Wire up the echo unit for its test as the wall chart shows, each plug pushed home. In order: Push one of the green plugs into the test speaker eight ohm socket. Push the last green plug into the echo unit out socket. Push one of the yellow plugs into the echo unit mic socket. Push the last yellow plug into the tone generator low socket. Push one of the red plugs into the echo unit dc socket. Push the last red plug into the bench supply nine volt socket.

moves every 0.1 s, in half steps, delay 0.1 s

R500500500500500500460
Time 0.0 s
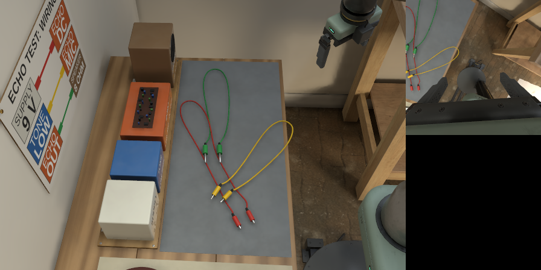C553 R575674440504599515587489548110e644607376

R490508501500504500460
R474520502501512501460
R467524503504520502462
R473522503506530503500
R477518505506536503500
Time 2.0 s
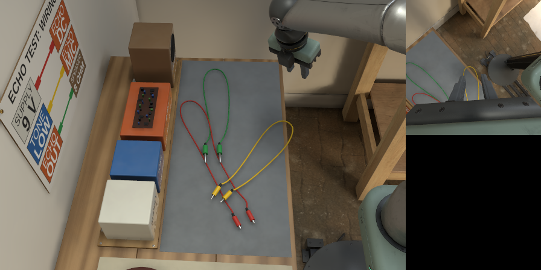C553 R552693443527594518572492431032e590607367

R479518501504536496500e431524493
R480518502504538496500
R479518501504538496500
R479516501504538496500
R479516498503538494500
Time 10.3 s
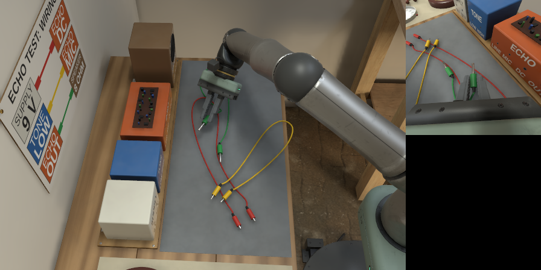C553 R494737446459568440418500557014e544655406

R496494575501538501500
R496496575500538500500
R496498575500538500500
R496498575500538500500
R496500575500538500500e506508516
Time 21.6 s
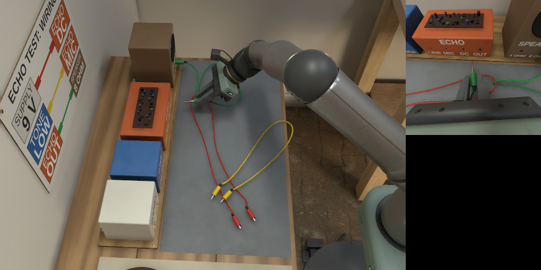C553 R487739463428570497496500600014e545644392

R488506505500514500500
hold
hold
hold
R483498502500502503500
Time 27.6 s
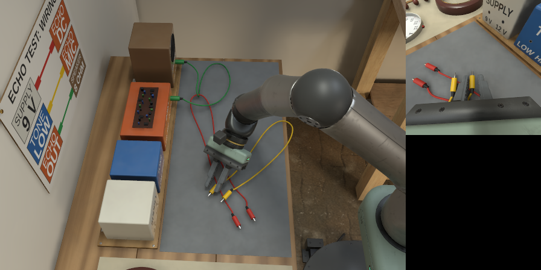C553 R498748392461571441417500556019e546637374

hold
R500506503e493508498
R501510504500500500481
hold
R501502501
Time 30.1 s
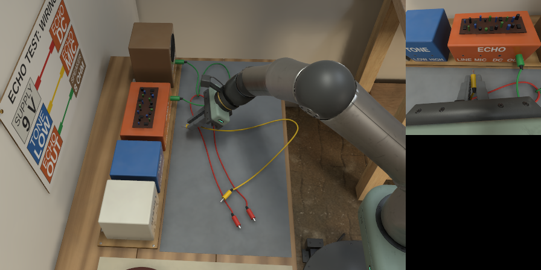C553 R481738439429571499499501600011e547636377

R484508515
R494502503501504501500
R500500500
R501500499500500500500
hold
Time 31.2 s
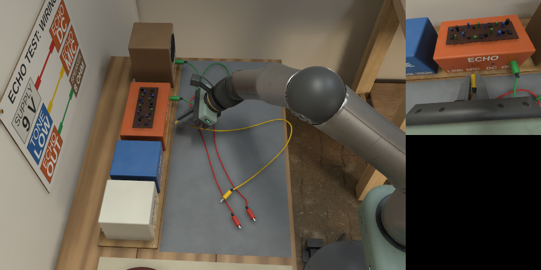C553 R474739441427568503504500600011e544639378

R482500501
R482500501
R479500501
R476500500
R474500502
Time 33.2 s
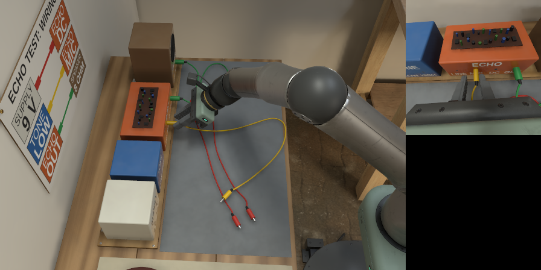C553 R476735437427569497496500600025e547636377

R576476438500466497500
R576486430499464496500e536464489
R574496427499462496500e529472490
R575502425500462497500e526474493
R574510424500462497500e523478492
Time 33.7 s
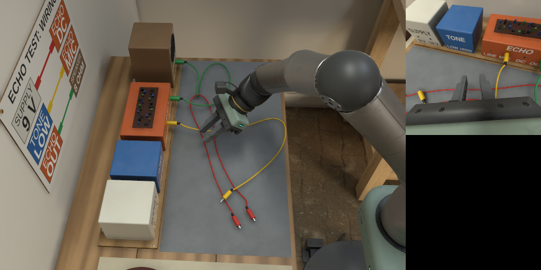C553 R497731419434570474463500593025e557626374

R570518422500462497500e516486494
R566526421500462497500
R561532419500462497500
R545536428500466497500
R526536443501474499500
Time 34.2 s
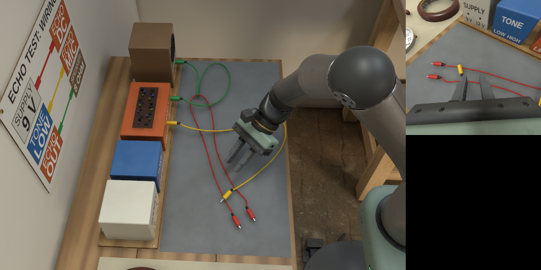C553 R513739398447572455434500576025e558624373

R510528461501482499500
R504512483
hold
R500500500
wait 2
R485510487499490499500
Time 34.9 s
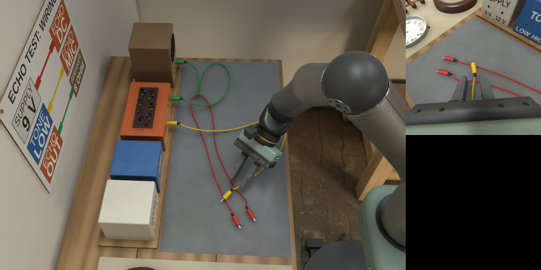C553 R515742393452573451429500570025e556625372

R471522472499484499500
R470528470500488500500
R480526478499494501500
R489520488500496500500
R496510496e489510494
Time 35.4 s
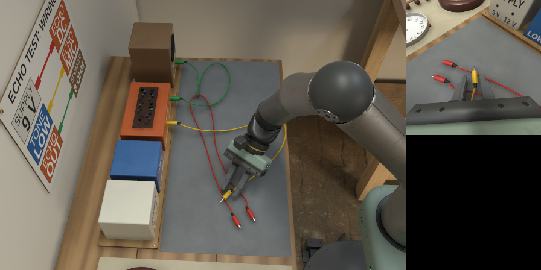C553 R509748387457572446422501563025e550631371

R499502499
hold
hold
R500500500500500500475
hold
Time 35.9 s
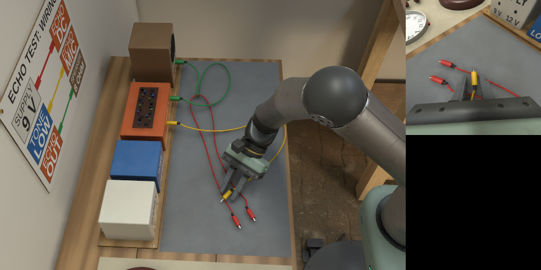C553 R509749387457573446422501563024e549632370

hold
hold
R500498500500502500500
R497484503500508500500
R493468504500516500500
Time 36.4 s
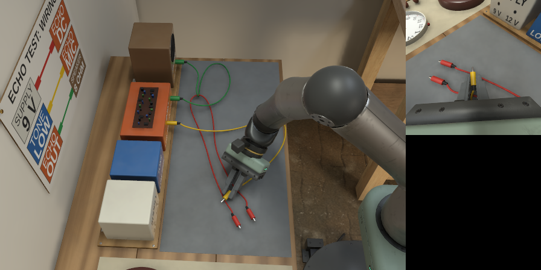C553 R508748387456572447424501565011e551630370

R487460504500526500500
R479460506500532500500
R470466509500534500500
R461472511501534501500
R457480512501534501500
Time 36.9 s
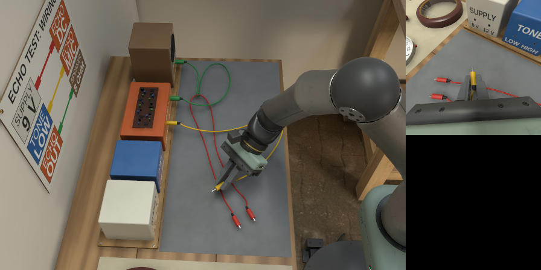C553 R501738389442572462445500584011e560622365

R454486512500534500500
R451492512500536500500
R453498514500536500500e497504473
R454504512500534500500
R453506514501534501500
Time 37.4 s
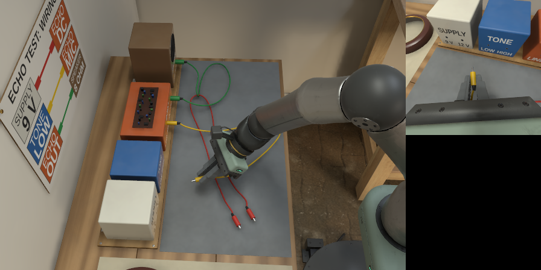C553 R489736393433573482476501597011e560622359

R454508512501534501500
R457512510500532500500
R466512507500528500500
R474508507500522500500
R487506504
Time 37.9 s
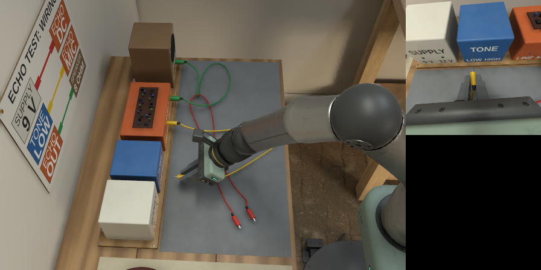C553 R478739395431572501503501600011e556625353

hold
R500498500501500501500
hold
R500500500
R499502501
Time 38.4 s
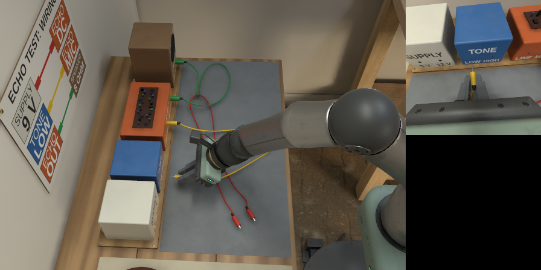C553 R478739396431572503504500600011e556626353

R484504501500502494500
R470506500500502492500
R472504502500502494500
R479502501
R483500499
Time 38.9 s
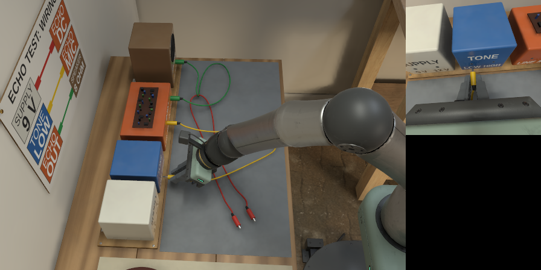C553 R472740396434575504506500600011e554627354

R482500501
R482500501
R477500502
R476500500
R472500502
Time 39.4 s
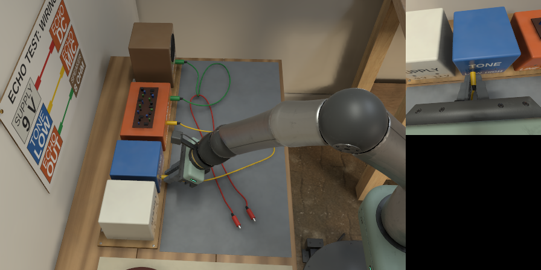C553 R468740396434575504505500600011e553629355

hold
hold
R493500501
R501500501
R504500502
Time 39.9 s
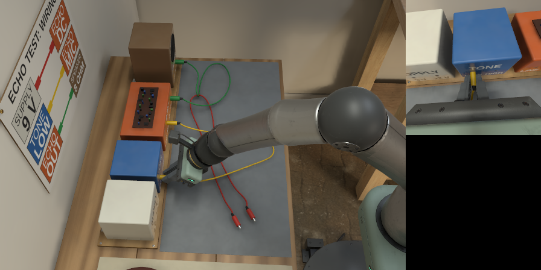C553 R468740396434575503505500600011e553628355

hold
hold
R503500500500500500515
hold
hold
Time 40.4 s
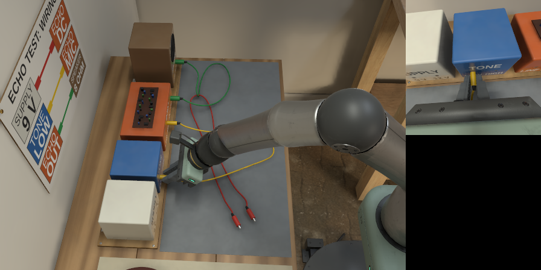C553 R468740396434575503505500600026e553629355

R501500499
R507494499500494500500
R516484496500486500500
R521476497500478500500e518482513
R523476495499468501500
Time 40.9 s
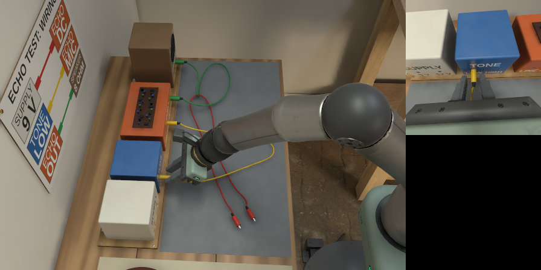C553 R471737395434575497496500600026e555626357

R523478492499462501500
R523480495499462501500
R524480494500462500500
R526480495500462500500
R527482494499462501500
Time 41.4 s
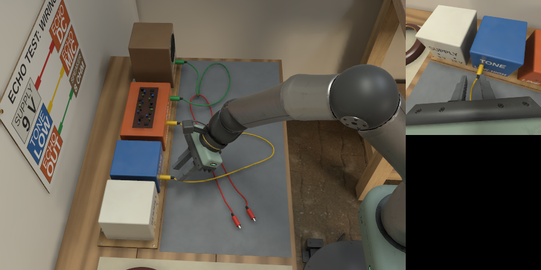C553 R478731394438574474461500592026e558623364

R529486493499460501500
R530488494499460501500
R533490494499462501500
R534494493500462500500
R534498490500462500500
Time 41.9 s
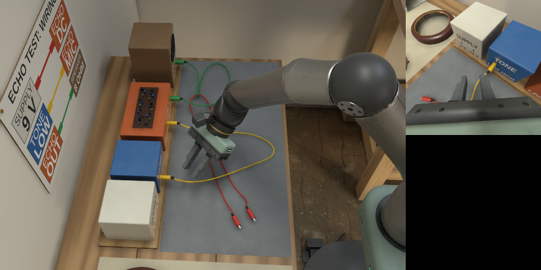C553 R486728392451573453430500572026e558623370

R532502490499462501500e485514511
R533506489497462500500
R533510486499462499500
R530514486499462501500
R529516484499462501500
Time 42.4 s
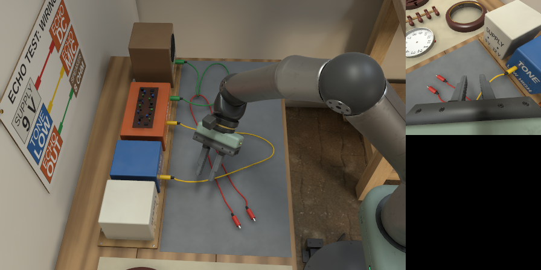C553 R495730389471572437409500542026e555627373

R526518484499462499500
R526518484499462499500
R525518483499460501500
R523518481499460501500
R523520481499462499500
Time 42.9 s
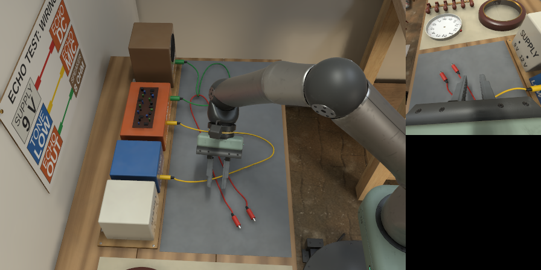C553 R502735384496572430400500506026e550632375

R521520481499462499500
R521518481500462500500
R519518482499462501500
R521518481497462500500e481522485
R518518484499466499500
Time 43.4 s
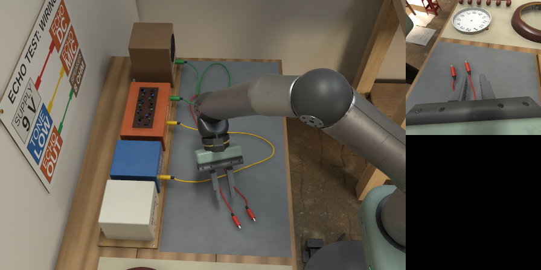C553 R508740379521571432405500470026e545638373

R513514485500472500500
R509508492500482500500
hold
R500502497500498500500
hold
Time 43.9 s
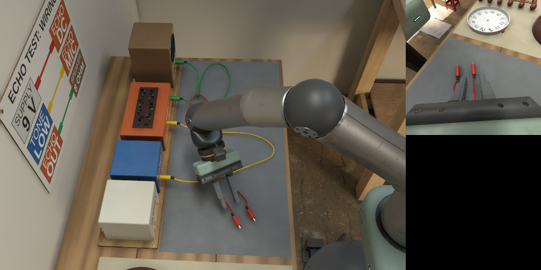C553 R510742377531571436410500457026e543640371

R500500500
R505504490
R514516471
R517524460
R516528467
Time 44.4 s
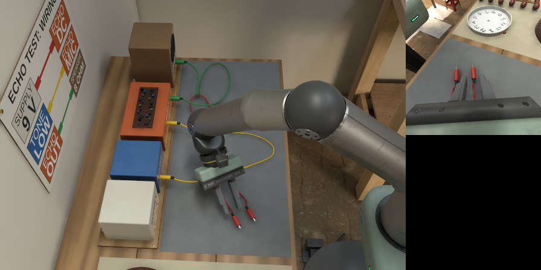C553 R512745371531571436410500457026e543639369

R511524479
R503514489
R502506496
hold
hold
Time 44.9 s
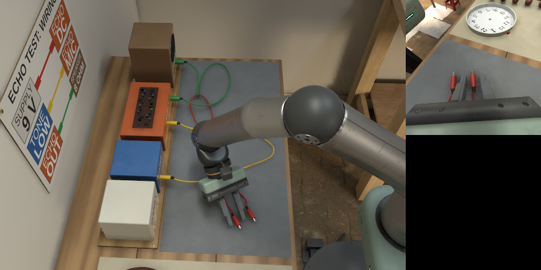C553 R514749368531571436410500457026e542640368

R500500500500500500474
hold
hold
hold
R500496503500502500500
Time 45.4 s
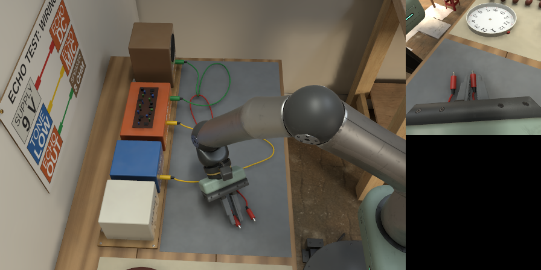C553 R514749368531571436410500457011e542640368

R497478511500508500500
R492462524500516500500
R489460535500526500500
R485468543499534499500
R481476547499538499500
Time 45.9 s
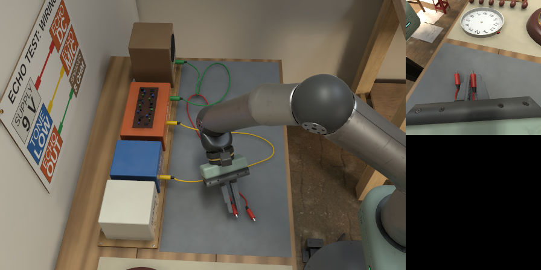C553 R511741375518570431403500474011e547635372

R481482550500538500500
R481486553501538501500e509492522
R481488553500538500500e508494520
R481490553500538500500e508496523
R481490556500540500500e509496522
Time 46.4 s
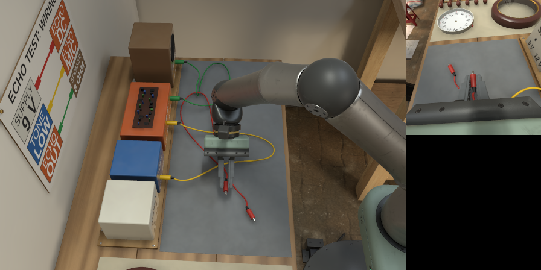C553 R506737390493570429401500510011e549634378

R479492557500540500500
R479494557500538500500
R479494557501538501500
R479496557501538501500
R479496557500538500500
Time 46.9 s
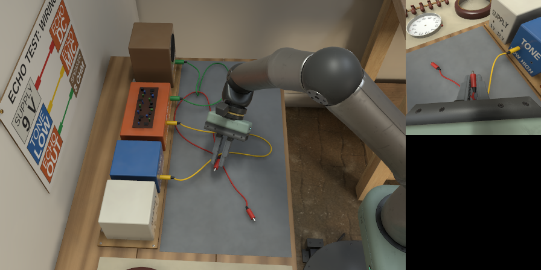C553 R501735406467570437411500546011e551633384

R479498557500538500500
R479498557500538500500
R479500560500540500500
R476500560501540501500
R478500559501538501500e497504503
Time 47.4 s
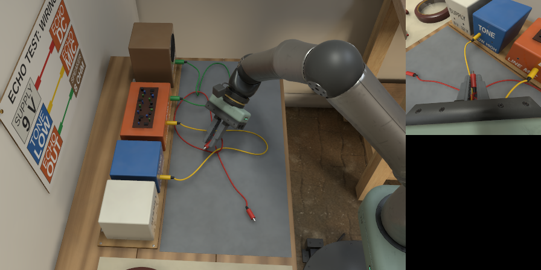C553 R495735422447570453434500575011e553633388

R478502559500538500500
R476504557500538500500
R476502560501538501500
R476502560503538500500
R475506558501540499500
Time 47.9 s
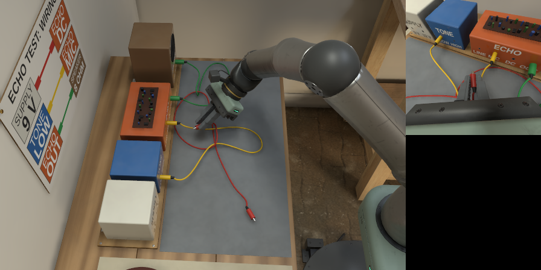C553 R488735438433570475465500594011e552635389

R472508555500540500500
R468510551500538500500
R467512547500536500500
R467512535501532501500e481516488
R474512524501526501500
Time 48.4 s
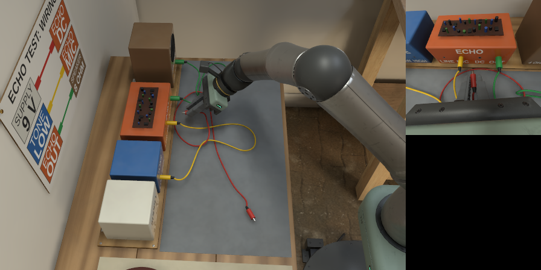C553 R480738451429570499499501600011e548638388

R485506511500514500500
R496502501
hold
hold
R486500502500502500500
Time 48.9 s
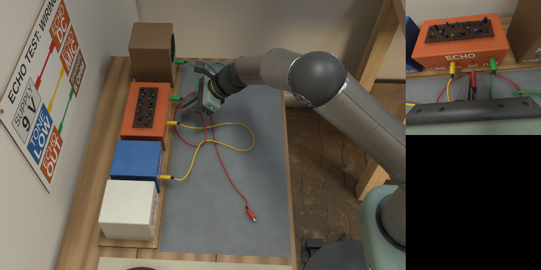C553 R478739452429570503505501600011e547639387

R473502503
R472502502501502501500
R480500502
R484498501
R484500501
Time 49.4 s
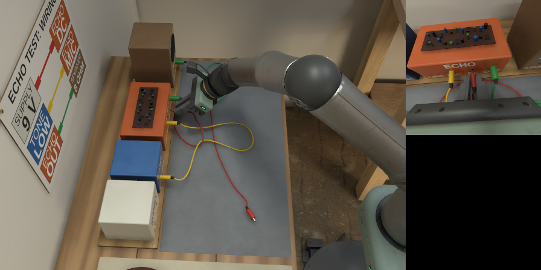C553 R472739453428570504506500600011e545642387

R490500501
hold
R496500501500500500500
hold
hold
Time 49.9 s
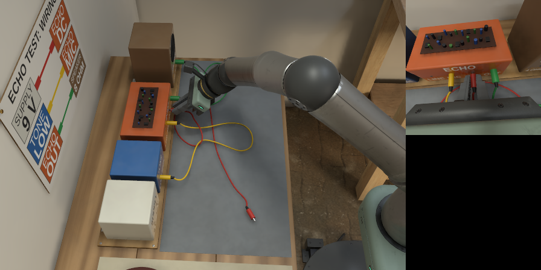C553 R471739453429570504506500600011e545642387

R482500501
R469500502
R473500500
R482500501
R493500501
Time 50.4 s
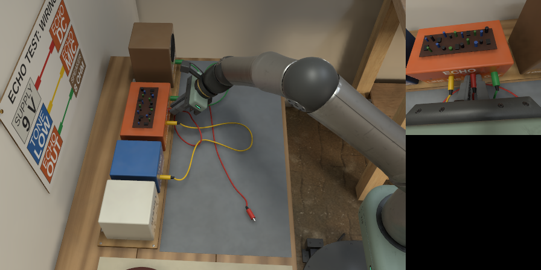C553 R469739453430571504506501600011e544643387

R503500500
R506500500
hold
hold
R504500499500500500515
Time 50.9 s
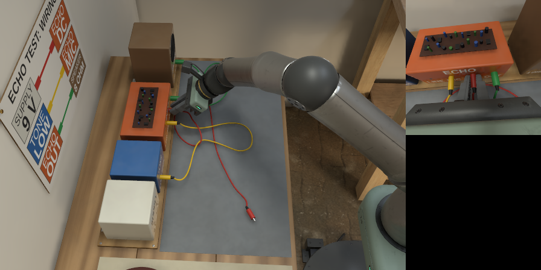C553 R469739453428570504506500600011e544642388

hold
hold
hold
R509494498499496499500
R524480491499490499500
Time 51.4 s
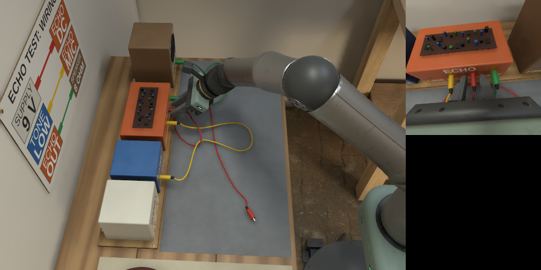C553 R471739453429570503505500600026e545642388

R536472483500482500500e519476497
R538474473500472500500
R535482467501464499500
R535484465500462500500
R534488458499462499500
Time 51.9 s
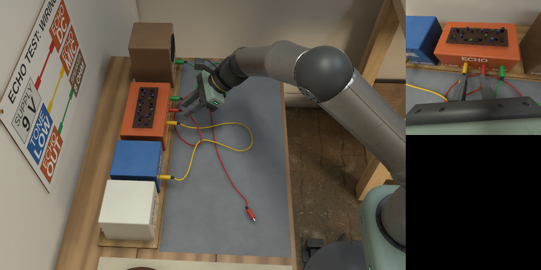C553 R480733445430570485479500598026e550636389

R533492456499464499500
R532496455500464500500
R532498455500464500500
R530498456500464500500
R529500454500462500500e497500497
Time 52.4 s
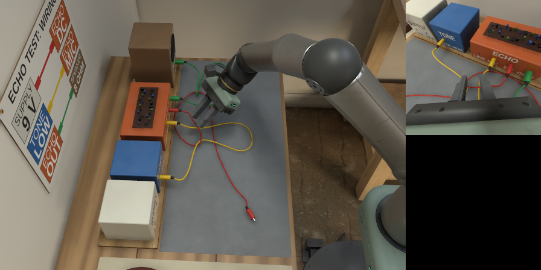C553 R489731433440571463447500585026e553634390

R530502453500462497500
R529502452500464497500
R527502453500464500500
R527504453500462500500
R527506453500462500500
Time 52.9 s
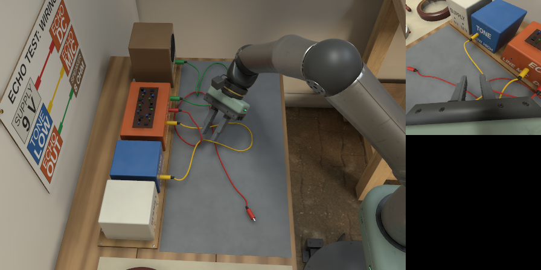C553 R497732420457571445421500561026e552634389

R526506452500464500500
R525508453500464500500
R526508454501464499500
R527510456501464499500
R527508453500462500500
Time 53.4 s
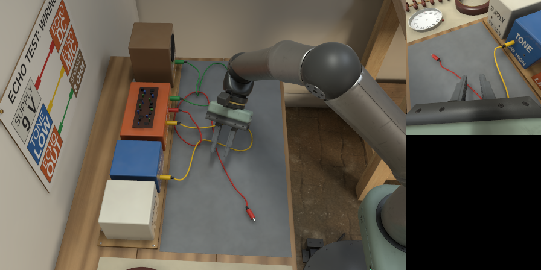C553 R505734407478572434405499531026e551634386

R526510454500462500500
R526510457500464500500e490506477
R524512456500464500500
R524512456501464499500
R526512457501464499500
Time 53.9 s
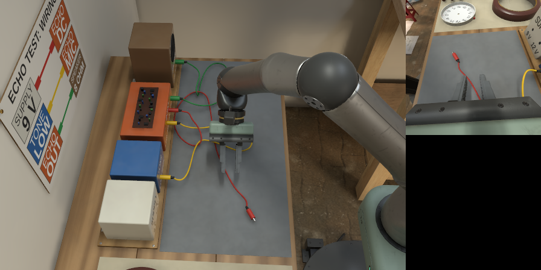C553 R512737395502572431400499496026e549634380

R524512459500464500500
R523514457500464500500
R523516460500464500500
R521516464500468500500
R517514471501474499500
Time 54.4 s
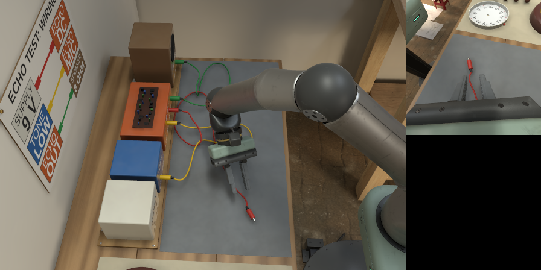C553 R518741384525572436407499463026e547635374

R511508482501482499500
R503504492500492500500
hold
hold
hold
R511510482
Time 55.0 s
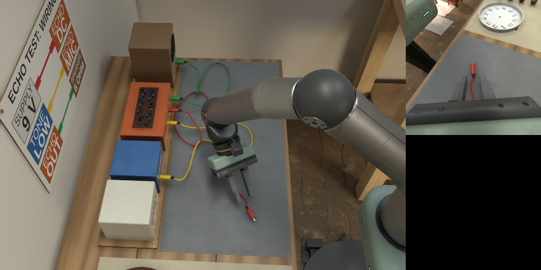C553 R519742381530573438410500456026e546635372

R520522463
R519528461
R514528474
R508518485
R502508493
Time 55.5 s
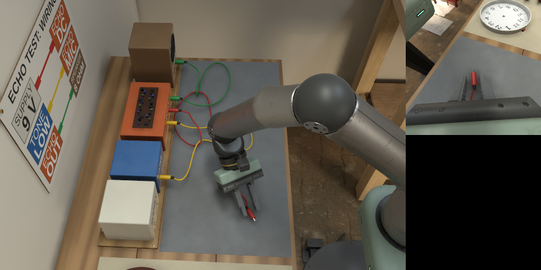C553 R523749374530573438410500456026e546636370

R501504499499500499500
hold
hold
R500500500500500500474
hold
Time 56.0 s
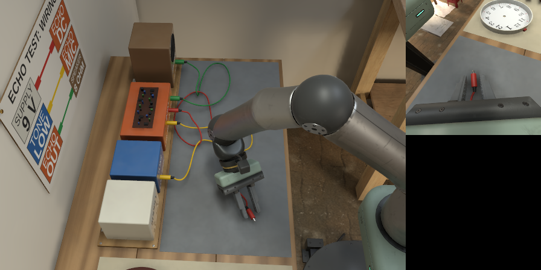C553 R524749373530572438410500456019e545636370

hold
hold
R499496499
R496484498500508500500
R492472497500518500500
R486468494500530500500
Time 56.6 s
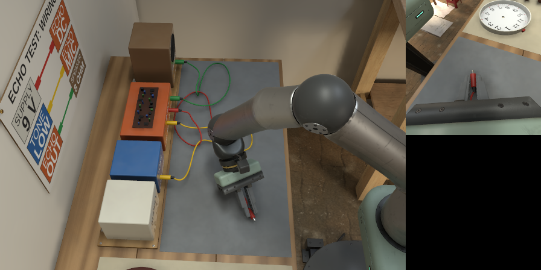C553 R523747373528572437408500460011e548634370

R479472492500536500500e521476494
R475476490500538500500
R471480489500538500500
R468482489500538500500
R468484489500538500500
